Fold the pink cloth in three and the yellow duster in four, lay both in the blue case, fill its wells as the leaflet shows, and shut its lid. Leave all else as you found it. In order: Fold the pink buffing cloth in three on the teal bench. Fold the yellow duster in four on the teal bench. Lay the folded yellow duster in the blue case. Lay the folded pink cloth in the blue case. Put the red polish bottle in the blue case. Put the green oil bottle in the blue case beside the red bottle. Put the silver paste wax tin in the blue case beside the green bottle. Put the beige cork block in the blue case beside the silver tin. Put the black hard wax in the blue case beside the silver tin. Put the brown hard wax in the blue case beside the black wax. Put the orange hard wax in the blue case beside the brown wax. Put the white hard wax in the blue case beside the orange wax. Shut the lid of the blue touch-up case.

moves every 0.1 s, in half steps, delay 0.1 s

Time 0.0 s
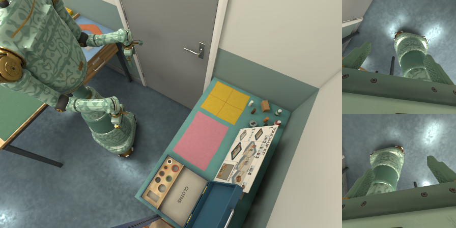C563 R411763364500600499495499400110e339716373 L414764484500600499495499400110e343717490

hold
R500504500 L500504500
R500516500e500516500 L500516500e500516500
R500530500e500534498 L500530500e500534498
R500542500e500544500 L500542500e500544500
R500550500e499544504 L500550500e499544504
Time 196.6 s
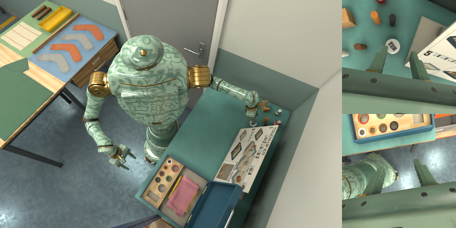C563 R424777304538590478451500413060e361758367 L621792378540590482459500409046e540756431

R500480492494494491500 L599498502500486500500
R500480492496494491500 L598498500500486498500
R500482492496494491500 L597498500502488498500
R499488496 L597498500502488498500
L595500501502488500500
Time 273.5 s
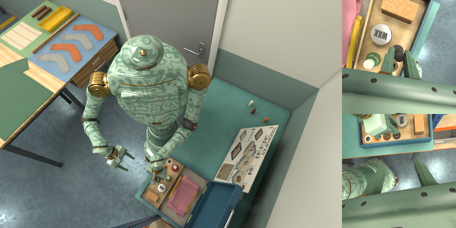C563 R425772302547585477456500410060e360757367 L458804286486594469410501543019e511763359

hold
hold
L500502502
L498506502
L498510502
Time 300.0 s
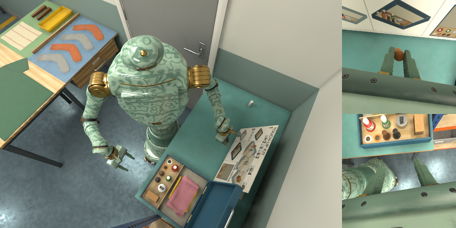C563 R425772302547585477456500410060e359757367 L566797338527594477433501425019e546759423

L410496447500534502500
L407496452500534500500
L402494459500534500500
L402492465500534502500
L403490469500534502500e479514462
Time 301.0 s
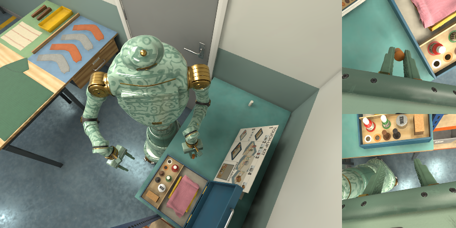C563 R425772302547585477456500410060e360757367 L512793316508594467402501481019e534769398

L400490474500534502500e466506450
L400490474500534502500
L399490472500534502500
L402492473500534502500
L408504476500532500500
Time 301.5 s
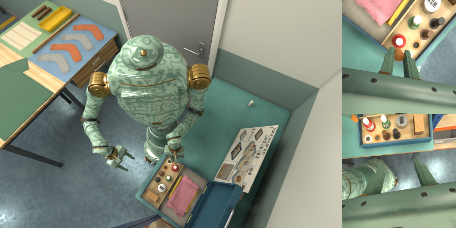C563 R425772302547585477456500410060e360757367 L484790309496594467401501513019e522770384

L421520479498528500500e496494454
L454540488498516502500e520496469
L487554495
L500552500500502502500
L502542502
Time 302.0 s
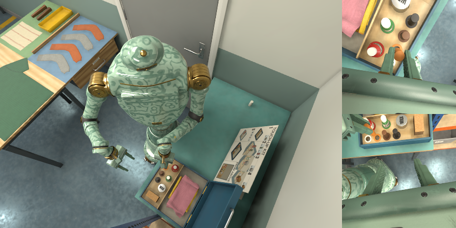C563 R425772302547585477456500410060e359757367 L470799305491594467404501529019e521769375

L502532502
L502524502
L502514502
hold
hold
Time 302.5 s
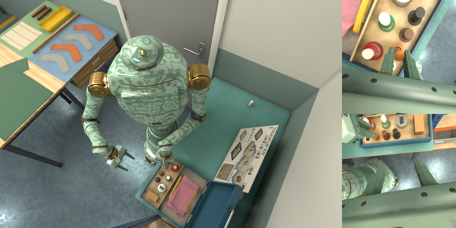C563 R425772302547585477456500410060e359757367 L471806305491594467404501530019e525769375

hold
L500500498
L498502498
L498502498
L500504500
L500508502
L500510502
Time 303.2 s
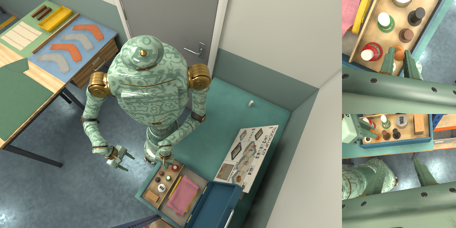C563 R425772302547585477456500410060e359757367 L470807305491594467404501530019e525769375

L500512500
L500512500
L502512500
L502512500
L500508500
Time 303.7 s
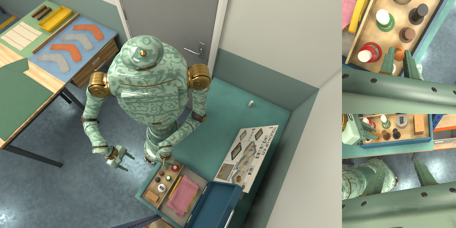C563 R425772302547585477456500410060e359757367 L470810305491594467405501530019e526769375

hold
L500500502
L500500502
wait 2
L500500500500500500511
hold
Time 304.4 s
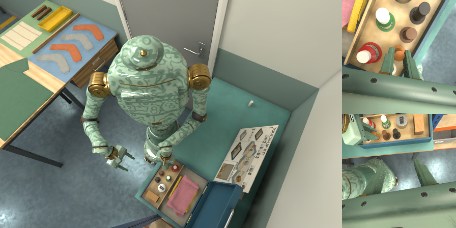C563 R425772302547585477456500410060e359757367 L471811305491594467404501530019e526769375

hold
hold
hold
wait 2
L500484500
L500468500
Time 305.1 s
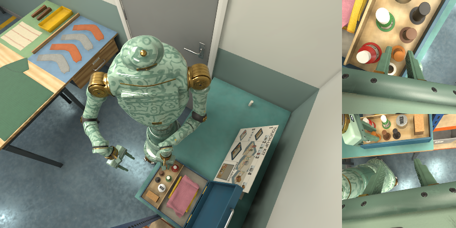C563 R425772302547585477456500410060e359757367 L471812305491594467404501530030e526769375

L500454502500498500500
L505448503500496500500e488500503
L529452510500488500500
L557462518500478500500
L575480524500470500500
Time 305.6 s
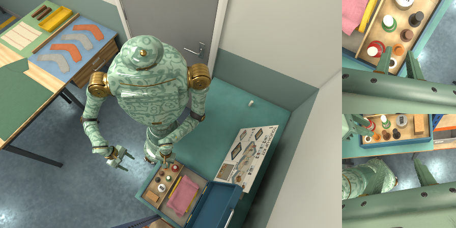C563 R424772302547585477456500410060e360757367 L473800306491594467403500525030e524769376

L582494526500466500500
L584502528500464498500
L586504527500464498500e530500549
L586502527500464500500e529496547
L586500527500464500500e525494546
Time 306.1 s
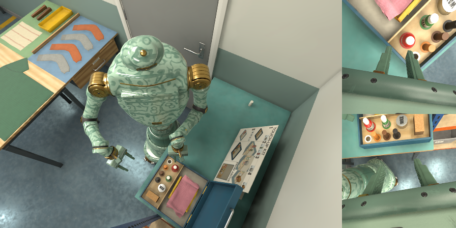C563 R424772302547585477456500410060e359757367 L495798313502594465400500495030e530770390

L584500528500464498500e522494544
L584502528500466498500
L584502528500466498500
L584502528502464500500
L584500528500464500500e514490534
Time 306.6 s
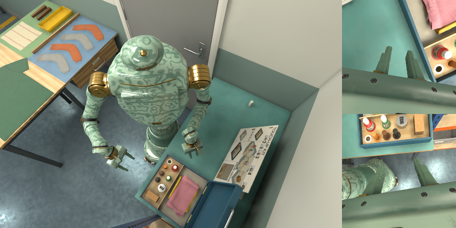C563 R425772302547585477456500410060e359757367 L519798320513594468407500462030e536768402

L584500528500464498500e518488533
L585500530500466498500e513490530
L581500533500466500500e509490529
L580500535500464500500e507490529
L578500537500464500500
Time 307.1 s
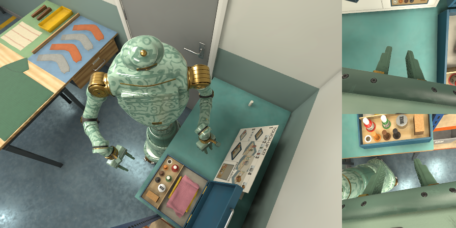C563 R425772302547585477456500410060e359757367 L542798328523594474425500434030e540765412

L575500540500466498500
L571498543500466498500
L570496547500464500500
L569496552502464500500e498490525
L566496555502466498500
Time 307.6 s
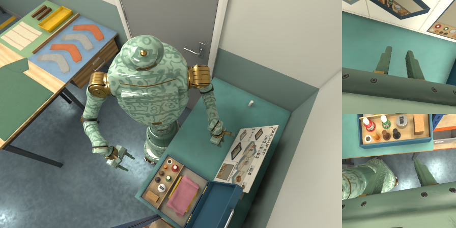C563 R425772302547585477456500410060e359757367 L562798340530594483451500413030e539762419

L564496557500466498500
L561496562500464500500
L558496565500464500500
L556496567500466500500e495488524
L557494569500466500500e499488523
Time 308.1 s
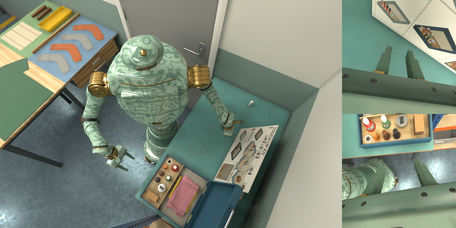C563 R425772302547585477456500410060e360757367 L580797356534594494483500401030e537759426

L560494572502466498500e499488521
L563496578502466498500e499486523
L564498582500470500500
L562498584500474500500
L560498585500480498500
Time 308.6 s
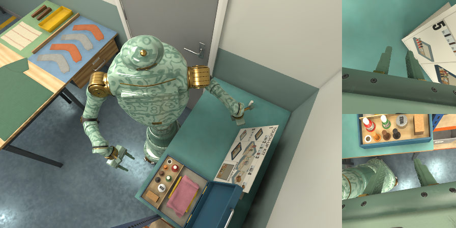C563 R425772302547585477456500410060e360757367 L597796377534594505515500401030e538755433

L560500585500484498500
L559502585502488500500
L559502585502490500500
L557502585500490500500
L556502584500490498500
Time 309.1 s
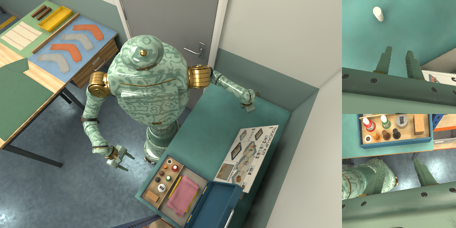C563 R425772302547585477456500410060e360757367 L613797400533594510529500404030e540748441

L550506577500490498500
L544512566502492500500
L528524543502496500500
L515534521
L506536507500498500500
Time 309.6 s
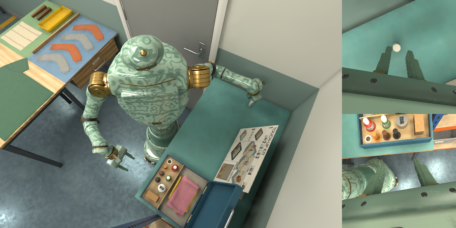C563 R425772302547585477456500410060e360757367 L626800419532594513537500407030e543744444

L502530502
L500516500
hold
L498500498
hold
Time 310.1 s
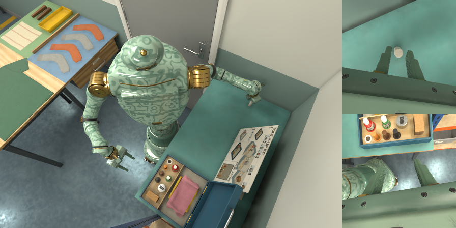C563 R425772302547585477456500410060e360757367 L626806420532594513537500407030e543746442

hold
hold
L500512500
L500526500
L502528500
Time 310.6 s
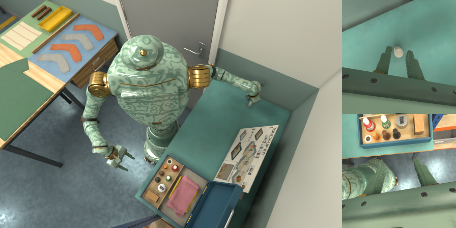C563 R425772302547585477456500410060e360757367 L626808420532594513537500407030e543747442

L502524500
L500520502
L500516500
L500510500
hold
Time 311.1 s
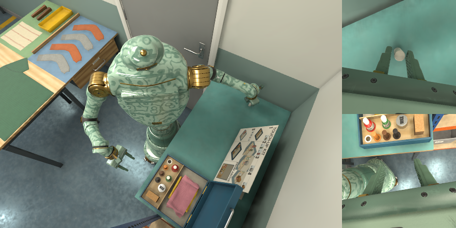C563 R425772302547585477456500410060e360757367 L627814420532594513537500407030e543748440

hold
hold
L500498500500500500497
hold
L500500500500500498497
hold
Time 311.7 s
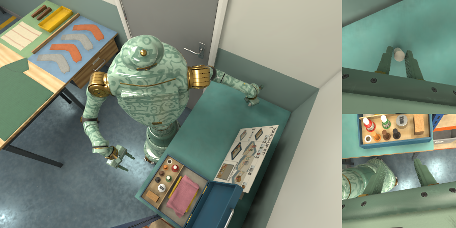C563 R425772302547585477456500410060e360757367 L627814420532594513537500407024e544748439

L500500500500500500497
hold
L500498500500500500497
hold
L500500500500500500497
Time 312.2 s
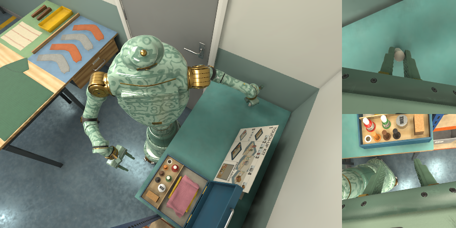C563 R425772302547585477456500410060e360757367 L627814420532594513537500407019e543749439

L500500500
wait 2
L498482500
L498464500
L500448500
L500438498
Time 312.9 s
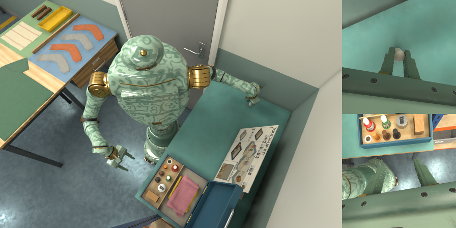C563 R425772302547585477456500410060e360757367 L626810420533594513537500407019e543748441

L491428490500502500500
L482428473500504500500
L464452449500506502500
L450482427500508502500
L444500416500510500500
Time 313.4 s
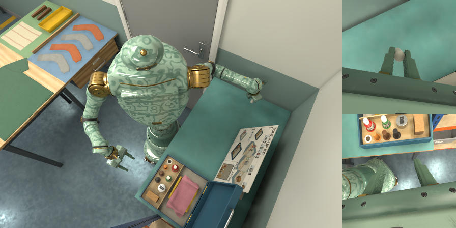C563 R425772302547585477456500410060e360757367 L622793414533594512535500406019e543744445

L441504415500510500500
L441504415500510500500
L443504415500510500500
L441504415500514502500
L440504417498518502500
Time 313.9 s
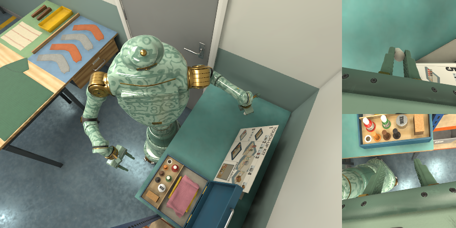C563 R425772302547585477456500410060e360757367 L607794391534593509526500403019e540750439

L440504417498522500500
L438504418500526500500
L437504422500530502500e505516476
L440506426500532502500e508512480
L443506431500534500500e508510480
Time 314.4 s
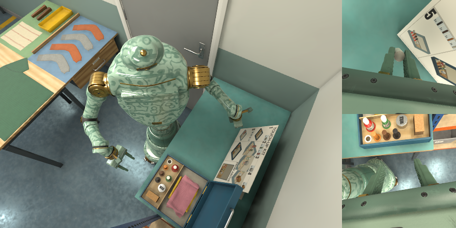C563 R425772302547585477456500410060e360757367 L590795368535594502503500400019e539756431

L444504433500534500500e508510480
L442504435498534502500
L442504437498534502500
L439502442500534500500
L439500448500534500500
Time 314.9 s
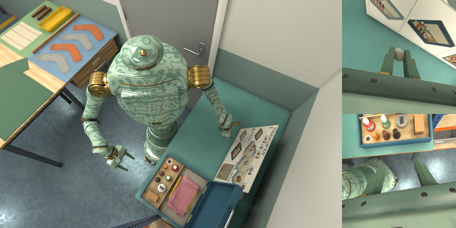C563 R425772302547585477456500410060e360757367 L574796350533594490472500404019e541760424

L437500451500534502500e512508479
L439500459500532502500
L464500476500520500500
L488498492
hold
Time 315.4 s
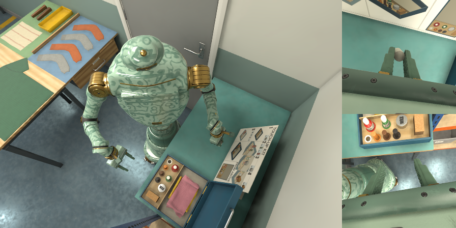C563 R425772302547585477456500410060e360757367 L559797338530594482446501416019e542762418

hold
L472500484498516502500
L441498468500530500500
L429496467500534500500
L427494470500534500500e500508475
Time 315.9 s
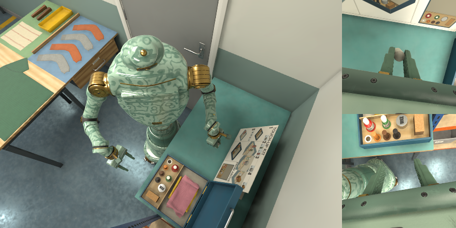C563 R425772302547585477456500410060e360757367 L553796335527594478437501423019e542763416

L426494474500534500500e500508475
L427494476500534502500e496510474
L425492478500534502500e492510475
L424492481500534500500e488510474
L422492483500534500500e485510473
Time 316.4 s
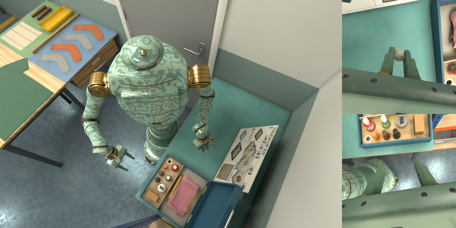C563 R425772302547585477456500410060e359757367 L532795327519594471415501447019e541765409

L422492483500534502500e485510471
L424492483500534502500e484510467
L422492483500534502500e482510465
L422490483500534500500e477508464
L422490483500534500500e477508462
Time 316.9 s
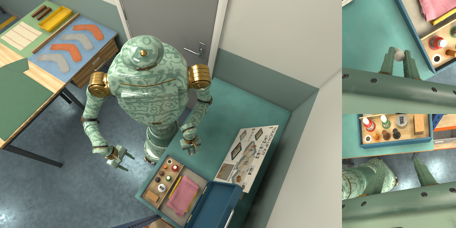C563 R425772302547585477456500410060e359757367 L511793322509594467403501477019e536768401

L424492483500534502500
L424492483500534502500
L422492483500534500500
L425494485500534500500
L429508486500532502500e492498457
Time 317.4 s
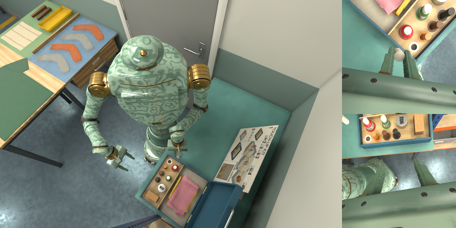C563 R425772302547585477456500410060e360757367 L490790317498594466400501509019e528770390

L437526486500528502500
L463542492500518500500
L489552498
L500550500
L502540502
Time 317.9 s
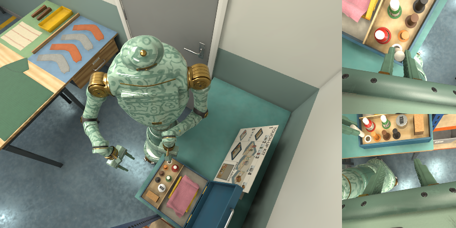C563 R424772302547585477456500410060e360757367 L476798314491594467404501530019e530769382

L502530502
L500524500
L500512500
hold
hold
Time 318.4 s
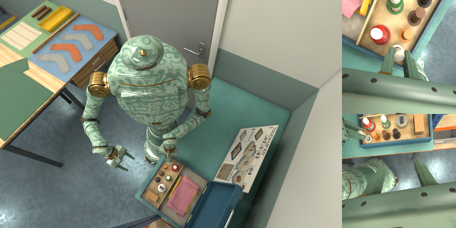C563 R425772302547585477456500410060e360757367 L477806314491594467404501529019e533769382

L500504502
L500508502
L502508500
L500510500
L500512500
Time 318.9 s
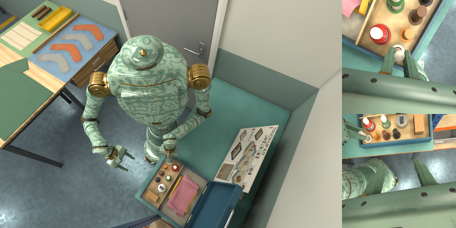C563 R425772302547585477456500410060e360757367 L477808314491594467404501529019e533769382

L500514500
L500516500
L500514500
L500508502
hold
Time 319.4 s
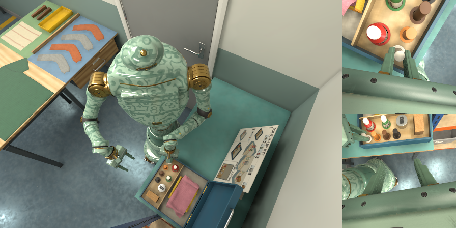C563 R425772302547585477456500410060e360757367 L477812314491594467404501529019e534769382

hold
hold
L500500500500500500509
hold
hold
L500500500
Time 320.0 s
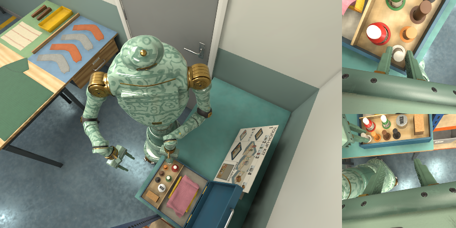C563 R425772302547585477456500410060e360757367 L477812314491594467404501529028e534769382

hold
hold
R490504494500498498500 L500482500
R479508488500496498500 L500464500e497500497
R470510484500496498500 L500450500
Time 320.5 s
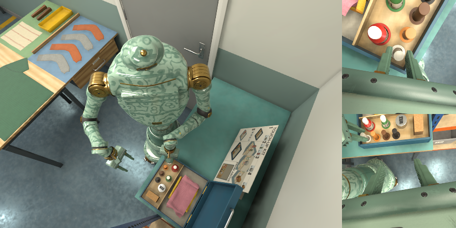C563 R423773301548585478457500410060e359756367 L477810314491594467404501529028e534769382

R465510481498496498500 L502438498
R463512482497494497500e494500510 L511428487500502500500
R461512480497494497500e495500507 L526422471498504498500
R462514478500494498500e495496503 L539424454493506497500
R460514476500496498500e494494499 L549428444491506496500
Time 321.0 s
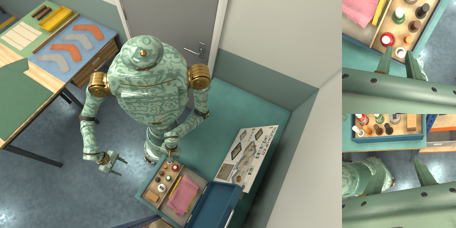C563 R413776296551583479462500407060e357756369 L481791310490593466405501532028e530769380

R460514478498496498500e494496499 L552432441491508496500
R463512480498494498500e495496497 L553434443493508495500
R462512478497494497500 L553434443493508495500
R460514478499494496500 L553434443491506496500
R461514480500496498500 L553432443491506496500
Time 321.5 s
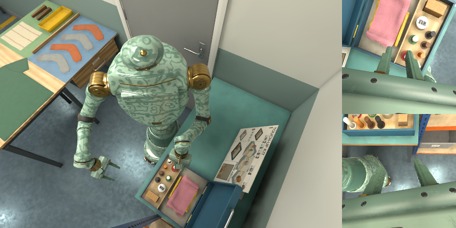C563 R402780290555581481467500405060e356754369 L495772294490591459408507538028e531766367

R463512480500496498500 L552432441491508496500
R463512480498494498500 L552432441491508496500
R464512479498494498500 L551434443491508496500e545458438
R469510482500496498500 L551432443491508496500e578442439
R476508487500498498500 L553432445493506495500e576436446
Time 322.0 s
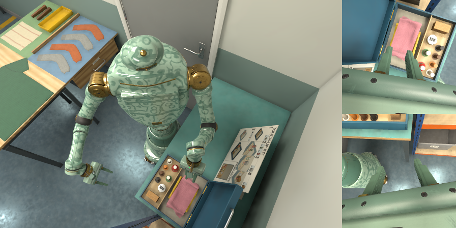C563 R392784284558580483472500404060e354752365 L509754278490587453412514545028e538758351

R487504495 L555432444491506496500e547444454
L553432443491508498500e524454460
L551432443491508498500e513456460
L551432443491508496500e510456463
L556438442491506496500e506456464
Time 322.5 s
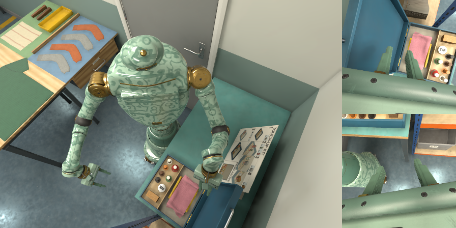C563 R390784283558580484473500404060e354752364 L523735262489584447416520550028e550743338

L560446441491506498500e503458469
L560464439493504497500
L558482441495502497500
L554498451
L546506461498500498500
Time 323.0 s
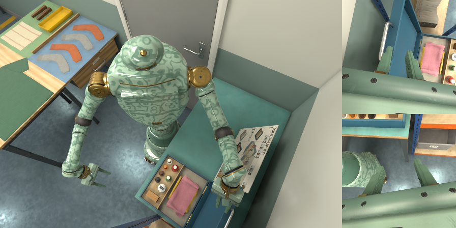C563 R390784283558580483473500404060e354752364 L539725246488582443418524552028e551731330

L534510470
L524508478
L514506489
hold
hold
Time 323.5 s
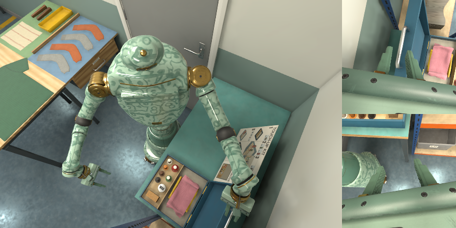C563 R390784283558580484473500404060e354752364 L546727239488581443419525552028e553727328

hold
hold
L496514491
L494528481
L493530479
L494526481
